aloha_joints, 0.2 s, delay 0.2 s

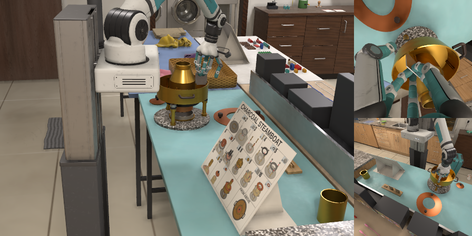R joints -55 56 74 11 58 -136, 378 536 231, -21 -1 -98, -97 -9 21, 47, tips 0 -68 147, 7 -2 146, 8 10 149, -8 10 149, -7 -2 146. Torso joints 860. Base. Camera 136 -1436 847, 6 92 -39, 100 -6 2
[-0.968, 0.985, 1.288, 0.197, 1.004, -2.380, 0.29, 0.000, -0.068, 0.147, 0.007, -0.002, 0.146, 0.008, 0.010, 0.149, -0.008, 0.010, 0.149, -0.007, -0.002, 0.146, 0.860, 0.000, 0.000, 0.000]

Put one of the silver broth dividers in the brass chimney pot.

[-0.966, 1.047, 1.266, 0.202, 0.964, -2.391, 0.20, 0.000, -0.068, 0.147, -0.001, 0.000, 0.140, 0.003, 0.005, 0.146, -0.005, 0.007, 0.147, 0.002, 0.001, 0.140, 0.860, 0.000, 0.000, 0.000]
